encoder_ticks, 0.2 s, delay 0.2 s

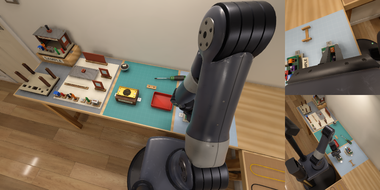R joints -18 40 126 -61 48 -16, 313 -71 52, 2 -68 -74, -100 -1 -2, 18. Torso joints 547. Base. Head 14 60. Camera 6 170 706, 49 12 -86, 24 -97 0
1847,2501,3487,1350,2592,1862,18,547,0,0,2048,2206,2727

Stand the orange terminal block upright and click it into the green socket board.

1848,2475,3497,1347,2592,1864,26,547,0,0,2048,2205,2727
